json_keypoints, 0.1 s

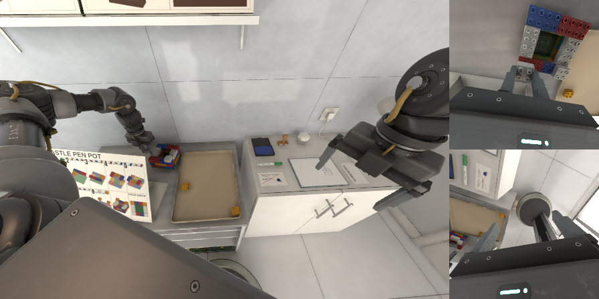R 381 -145 404, 0 0 -100, -51 -86 0, 110. L 447 596 120, 0 -1 -100, 25 -97 1, 30. Base. Camera 124 31 685, 63 27 -73, 39 -92 0
{"right": {"points": [380.9, -145.4, 523.8, 413.5, -89.2, 403.8, 347.8, -201.4, 403.9]}, "left": {"points": [447.1, 596.9, 240.1, 453.7, 571.9, 120.2, 440.9, 620.7, 120.0]}, "base": [0.0, 0.0, 0.000]}

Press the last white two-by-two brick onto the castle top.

{"right": {"points": [381.0, -145.4, 523.7, 413.6, -89.2, 403.7, 347.9, -201.4, 403.8]}, "left": {"points": [447.5, 595.7, 233.8, 452.3, 577.0, 113.8, 442.5, 615.2, 113.9]}}
